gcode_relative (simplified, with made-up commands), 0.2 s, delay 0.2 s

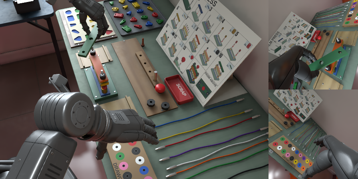R 438 -255 246, 0 0 -100, 97 25 0, 96, tips 15 -12 123, 21 106 124, 4 106 125, -13 107 122, -28 104 102. L 459 257 180, 0 0 -100, -84 54 0, 24, tips 14 -25 125, 24 -64 126, 6 -65 125, -10 -43 56, -22 -42 51. Camera 377 -574 784, 18 64 -74, 96 -28 -1

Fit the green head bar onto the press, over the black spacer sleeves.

T2 G91 G1 X-3.3 Y-12.5 Z-0.6 A0.0 B0.4 C8.2 S9.0
